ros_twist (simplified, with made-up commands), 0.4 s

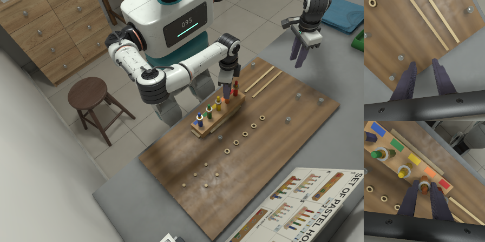R 351 16 126, 0 0 -100, -57 82 0, 25. L 453 300 174, 0 0 -100, -90 45 0, 36. Base. Camera 809 -448 970, -48 24 -84, 62 77 -14

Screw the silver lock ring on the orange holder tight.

right_twist: {linear: {x: 0.000, y: -0.001, z: -0.001}, angular: {x: 0.01, y: 0.00, z: -1.85}}
right_gripper: {position: 0.018}
left_twist: {linear: {x: 0.000, y: 0.000, z: 0.000}, angular: {x: 0.00, y: 0.00, z: 0.00}}
left_gripper: {position: 0.036}
cmd_vel: {linear: {x: 0.000, y: 0.000}, angular: {z: 0.000}}
